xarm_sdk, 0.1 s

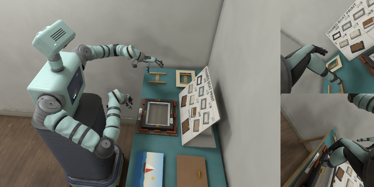R 376 60 94, 39 0 -92, 1 100 0, 12, tips 13 22 105, 13 57 106, 5 36 62. L 511 277 222, 34 6 -94, -92 -19 -34, 81, tips 12 10 103, 20 -89 104, 5 -90 105. Base. Camera 573 -752 1017, -12 70 -70, 99 12 -4
right.set_servo_cartesian([375.6, 59.9, 94.5, -180.0, 23.1, 179.7])
right.set_gripper_position(126)
right.move_thumb(12.8, 22.2, 104.6)
right.move_index(13.2, 57.2, 105.9)
right.move_middle(5.2, 36.2, 62.0)
left.set_servo_cartesian([511.4, 276.8, 222.4, -159.9, -0.3, -78.4])
left.set_gripper_position(850)
left.move_thumb(12.4, 10.4, 103.2)
left.move_index(20.3, -89.0, 104.3)
left.move_middle(5.4, -89.8, 105.4)
base.move(0.0, 0.0, 0.0)

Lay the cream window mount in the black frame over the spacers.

right.set_servo_cartesian([376.9, 56.1, 94.5, -180.5, 22.8, 178.0])
right.set_gripper_position(134)
right.move_thumb(13.0, 21.7, 104.7)
right.move_index(13.2, 57.1, 105.9)
right.move_middle(5.1, 36.3, 61.6)
left.set_servo_cartesian([513.6, 279.7, 219.6, -159.6, -0.4, -78.6])
left.move_thumb(12.4, 4.4, 104.2)
left.move_index(20.3, -83.5, 105.3)
left.move_middle(5.4, -86.3, 105.4)
